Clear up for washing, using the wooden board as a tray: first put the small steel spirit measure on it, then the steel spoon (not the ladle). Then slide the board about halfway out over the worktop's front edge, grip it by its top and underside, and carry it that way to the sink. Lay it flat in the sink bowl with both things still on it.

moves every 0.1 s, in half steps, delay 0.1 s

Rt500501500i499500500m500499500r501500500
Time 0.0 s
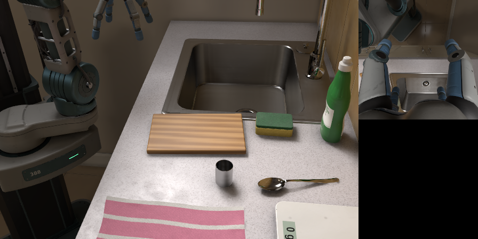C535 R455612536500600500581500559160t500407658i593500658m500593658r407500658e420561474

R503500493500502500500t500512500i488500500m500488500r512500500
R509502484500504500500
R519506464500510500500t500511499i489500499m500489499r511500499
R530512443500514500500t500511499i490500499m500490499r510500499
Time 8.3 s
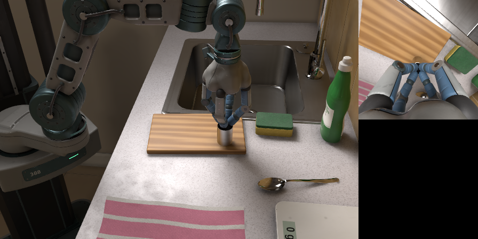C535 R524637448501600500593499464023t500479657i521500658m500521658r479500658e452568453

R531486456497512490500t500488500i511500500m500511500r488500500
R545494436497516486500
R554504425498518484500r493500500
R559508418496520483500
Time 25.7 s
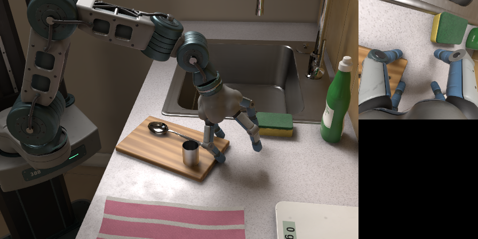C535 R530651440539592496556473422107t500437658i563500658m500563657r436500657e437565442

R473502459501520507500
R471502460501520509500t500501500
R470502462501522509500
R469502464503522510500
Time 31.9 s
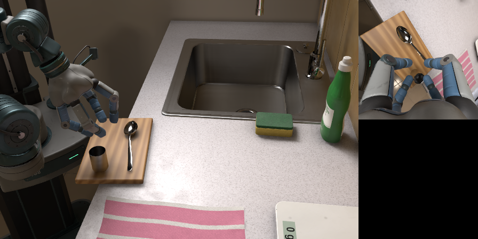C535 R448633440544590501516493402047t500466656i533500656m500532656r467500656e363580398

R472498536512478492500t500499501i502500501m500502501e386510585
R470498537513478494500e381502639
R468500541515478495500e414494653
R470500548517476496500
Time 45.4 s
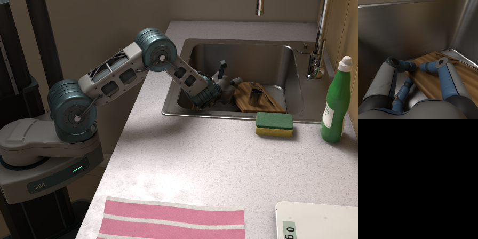C535 R543692572545538581544570443021t500480654i518500654m500521654r480500654e481613492

R500502500502504505500i476505484r522505487
R500500500502504505500i476505484r522505487
R498500499502504505500i476505484m501468476r522505487
R498500499501504507500i476505484m501468476r522505487
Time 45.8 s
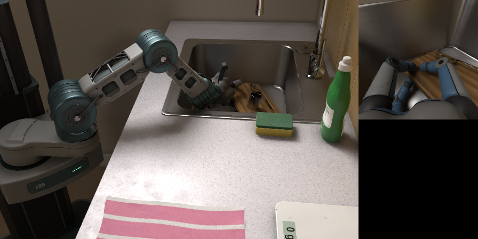C535 R543693573546537581538574445021t500480654i518500654m500521654r480500654e481614493

R499500497501504507500i475505484m501468476r522505487
Ri475505484m501468476r522505487
R499502497t500512495i475505484m501468476r522505487
Ri476505485m501468476r522505487
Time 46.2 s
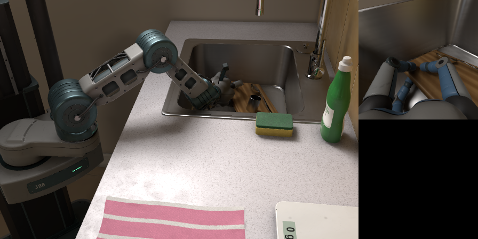C535 R543693573546536581536576446021t500480654i518500654m500521654r480500654e481614493

Ri476505485m501468476r522505487
Rt500510495i477505485m501469477r520505488
Rt500505498i484505491m501475483r513506493
R500502500498500504500t500502500i489503495m501482489r508503496
R499498497496500505500t500501500i495502498m500492496r504502499
R498494495494500504500t500499500i501500500m500501500r499500500
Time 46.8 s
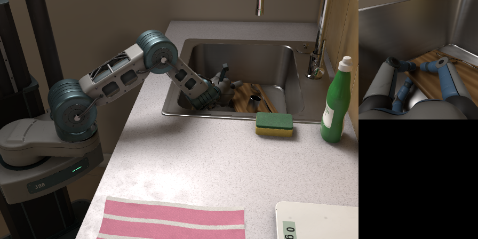C535 R543693572545536581535577446022t500479654i519500654m500521655r479500654e481614493

R497494492492500503500t500498500i502500500m500503500r498500500
R494496489490500504500t500500499i499500499m500499499r501500499
R492496488490500504500t500499499i501500499m500500499r500500499
R491498485490500504500t500497500i502500499m500501499r498500499
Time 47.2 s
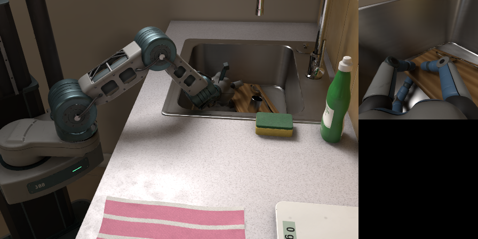C535 R541692570544543579533574442028t500478654i522500654m500524655r477500655e480610492

R490498483489500506500t500482502i518500502m500515501r484500501
R490494481488500508500t500487503i514500503m500511502r488500502
R490494481489500506500t500486502i516500503m500519502r480500502
R489496480487500506500m500516501r488500501
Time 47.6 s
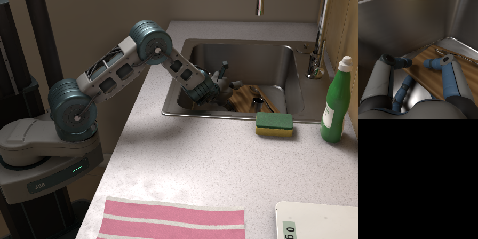C535 R539692567542550576529572437054t500464656i535500656m500537657r464500656e477605491

R487496478486500507500m500512500r495500501
R487496480488500508500m500508500
R489500480489500506500
R490500483489500506500m500502500
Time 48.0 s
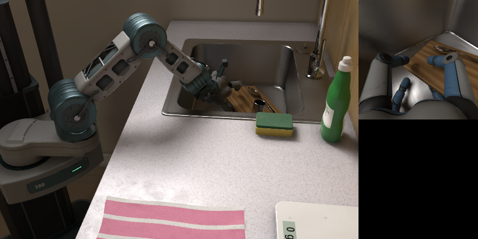C535 R537692562540558571526567431071t500458657i542500657m500548657r456500657e474600490

R492500484490500504500t500500501m500502501r501500500
R493500486490500504500m500501501
R493500486491500505500m500500501
R493500486491500505500m500499501
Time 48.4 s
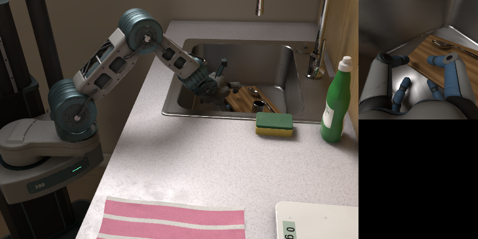C535 R535692559538564567524563426070t500458658i542500657m500547657r457500657e472597489

R492500484491500505500m500498501
R492500484491500505500m500498501
R492500488m500498500
Rm500498499
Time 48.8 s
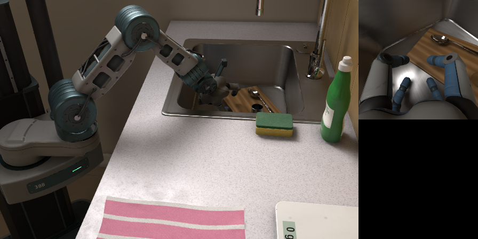C535 R533692555535569563521560423068t500458658i542500657m500545658r457500657e470595488

R500500500m500498499
hold
hold
hold
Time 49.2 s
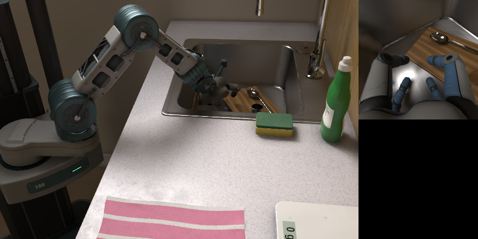C535 R533692555535569563521559422066t500458658i542500657m500543657r457500657e470595488

hold
R499500502
hold
hold
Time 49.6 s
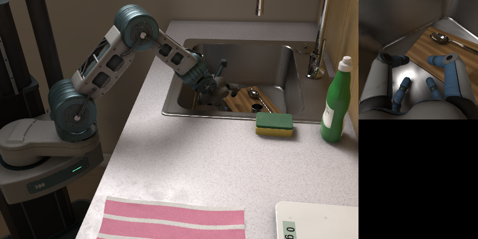C535 R533692555535569563521559423066t500458658i542500657m500543657r457500657e470595488

R500500500
hold
hold
hold
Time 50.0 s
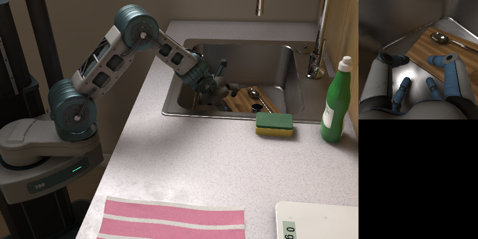C535 R533692555535569563521559422066t500458658i542500657m500543657r457500657e470595488

R497488497497498501500
R495474491
R493454486495500502500
R490438481492500503500t500494500i506500500m500505500r495500500
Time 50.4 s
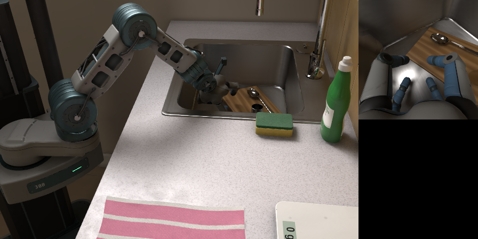C535 R532689554534570562522558422066t500458658i542500657m500543657r457500657e467591486

R489428480492500503500t500483500i518500500m500516500r483500500
R489422480493500501500
R489412480492498499500i511500500m500511500
R489402480491498496500
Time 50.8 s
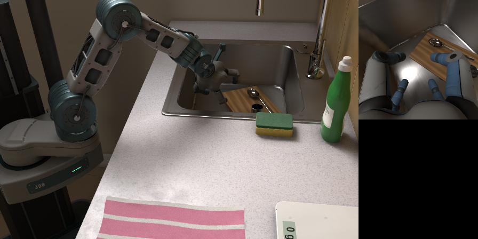C535 R530673550534574558521554419095t500442658i557500657m500556658r443500658e456582482

R489396480491498494500
R489398480493498495500
R490406481493498495500
R493418484493498495500
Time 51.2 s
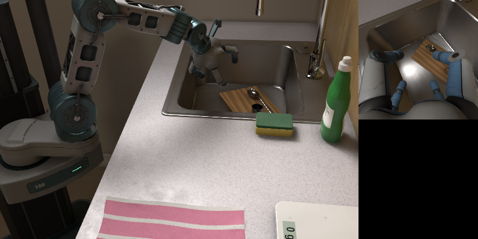C535 R527651545536576555525549416099t500441658i559500657m500559657r441500657e445576477

R495440491495498496500
R496462494
R500482496
hold
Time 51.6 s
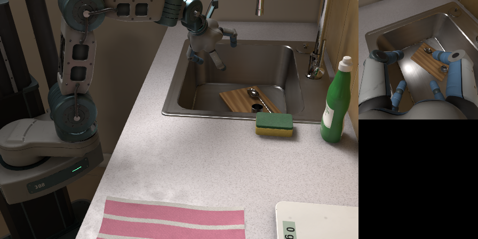C535 R526639543537576553527546415099t500441658i559500657m500559657r441500657e441575475

hold
hold
hold
hold
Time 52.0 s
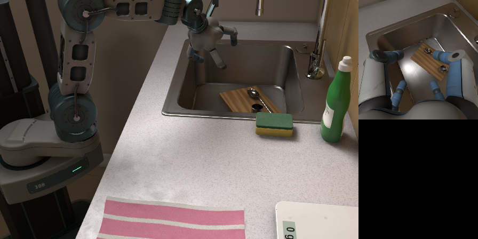C535 R526639543537576553526546415099t500441658i559500657m500559657r441500657e441575475

hold
hold
hold
hold
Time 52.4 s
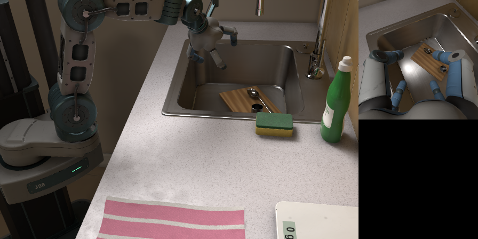C535 R526639543537576553527546415099t500441658i559500657m500559657r441500657e441575475

hold
